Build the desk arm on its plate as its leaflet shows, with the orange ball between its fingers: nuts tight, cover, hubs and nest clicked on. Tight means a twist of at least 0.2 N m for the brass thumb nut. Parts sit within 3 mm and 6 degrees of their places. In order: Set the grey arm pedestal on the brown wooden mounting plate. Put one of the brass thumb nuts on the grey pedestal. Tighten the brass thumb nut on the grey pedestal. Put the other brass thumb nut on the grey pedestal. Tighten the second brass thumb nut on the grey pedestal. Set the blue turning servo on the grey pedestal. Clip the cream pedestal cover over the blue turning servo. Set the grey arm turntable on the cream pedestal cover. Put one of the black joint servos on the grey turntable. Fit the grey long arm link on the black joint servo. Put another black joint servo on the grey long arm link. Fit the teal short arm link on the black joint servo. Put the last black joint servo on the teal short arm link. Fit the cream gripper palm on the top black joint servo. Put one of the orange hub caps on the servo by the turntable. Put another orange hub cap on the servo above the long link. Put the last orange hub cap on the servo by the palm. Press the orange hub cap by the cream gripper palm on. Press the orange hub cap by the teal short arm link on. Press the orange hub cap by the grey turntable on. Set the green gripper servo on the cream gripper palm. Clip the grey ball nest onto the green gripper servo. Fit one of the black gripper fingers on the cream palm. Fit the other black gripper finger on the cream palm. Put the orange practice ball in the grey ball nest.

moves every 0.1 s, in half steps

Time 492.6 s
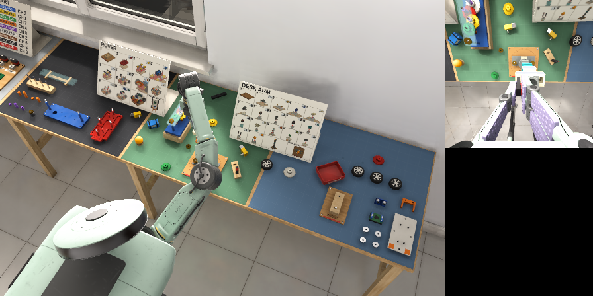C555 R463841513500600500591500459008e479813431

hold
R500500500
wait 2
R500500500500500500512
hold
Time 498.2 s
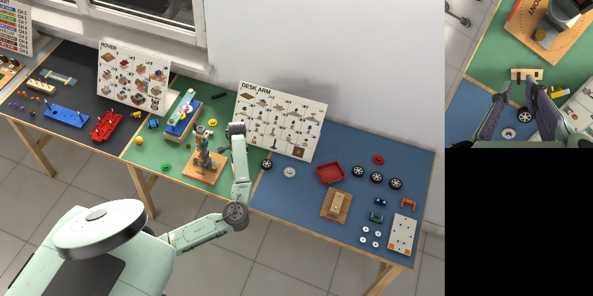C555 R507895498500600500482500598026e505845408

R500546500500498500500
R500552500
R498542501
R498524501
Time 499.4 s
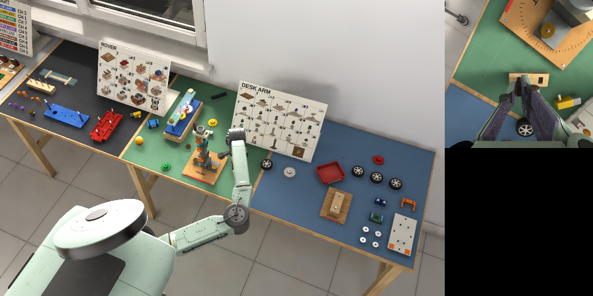C555 R507906498500600500481500598008e505850407

hold
hold
hold
hold
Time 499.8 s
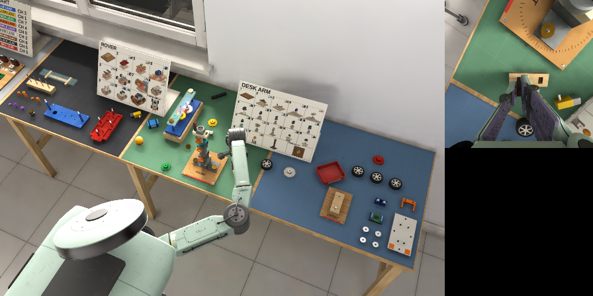C555 R507906498500600500481500598008e505850407

R500474500
R500444500
R500418500
R500402500
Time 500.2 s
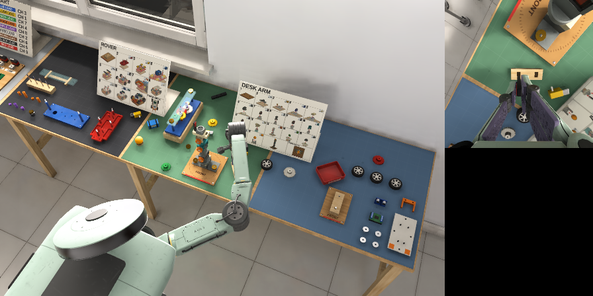C555 R507892498500600500481500598008e505845408

R501396497500504500500
R503396492500512500500
R506400482498526501500
R509406475499540503500
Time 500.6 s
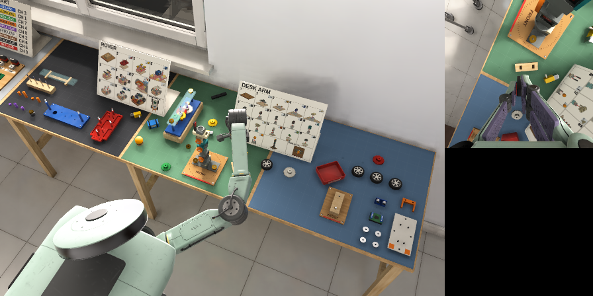C555 R508870495500600500495500600008e502833408

R510416472499552503500
R509432475500556504500
R502442484501556506500
R495450493501556508500
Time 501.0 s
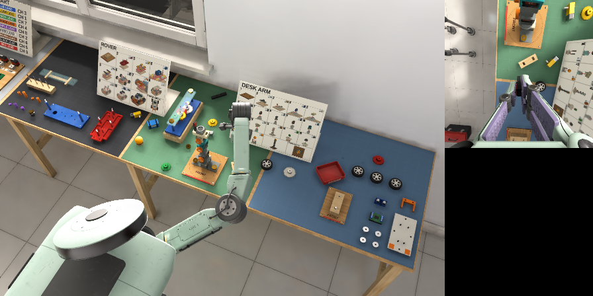C555 R509855490496600501536500593008e500825405

R489454505504556509500
R485458511507556510500
R482460514509554511500
R481460517511556511500
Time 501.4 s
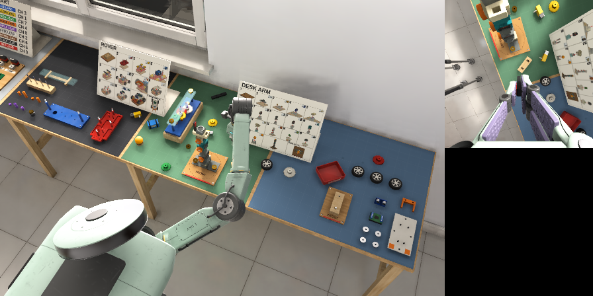C555 R505846493491599510571500570008e499820404

R480462519511556511500
R477464523513554510500
R476468525514554507500
R474470526510556504500
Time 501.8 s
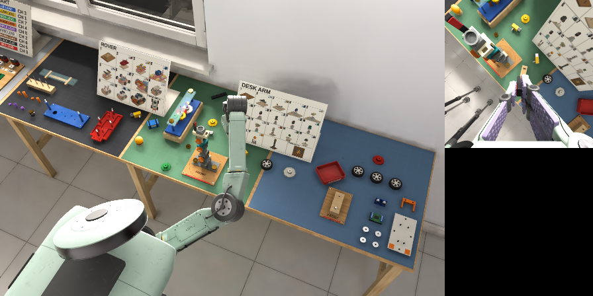C555 R500838498492597523594500534008e498816402

R465470526508556503500e491486504
R459476526504556500500e490492513
R453482527498556501500e484492535
R446488525487554501500e472488551
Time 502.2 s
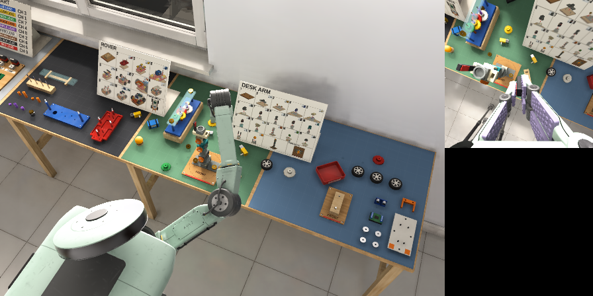C555 R491833503501597525600501493008e495813405

R436498523477552503500e457482568
R431506521472548505500
R435512517471538508500
R447514509475526508500
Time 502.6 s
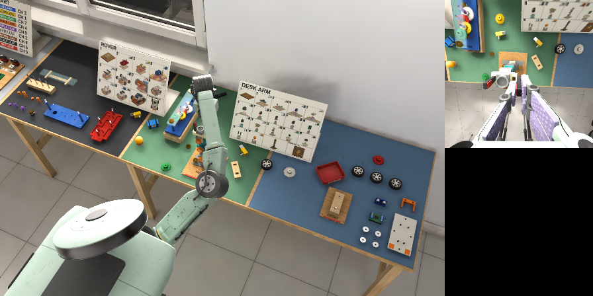C555 R477835508502600504592500462008e485810421

R471508504485514506500
hold
hold
R500500500
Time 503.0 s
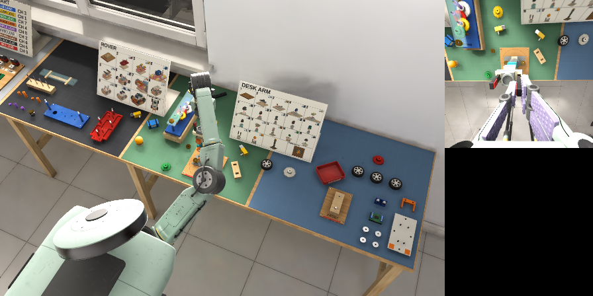C555 R475835508500600500591500458008e482810425

hold
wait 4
R500504500500502500500
R500508500
R500508500
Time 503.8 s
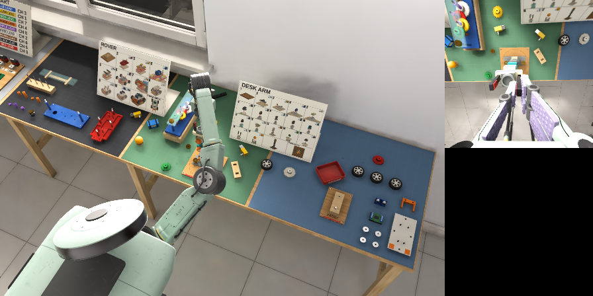C555 R474836508500600500590500457008e482810425

R500506500
R500504500
hold
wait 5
R500502500
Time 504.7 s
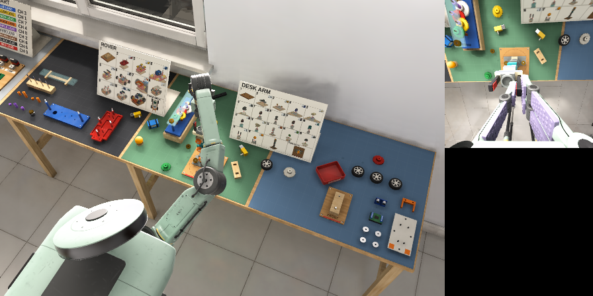C555 R475837508500600500590500457008e482811425

R500504500499500498500
R500508500
R500510500
R502508499
